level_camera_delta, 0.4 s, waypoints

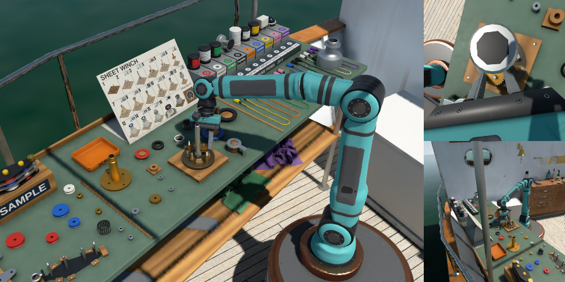R -35 1099 1294, -7 93 -37, -98 0 20, 38. Base. Camera 1168, 0 64 77, 100 0 0

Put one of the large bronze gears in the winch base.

R501500500500500500515
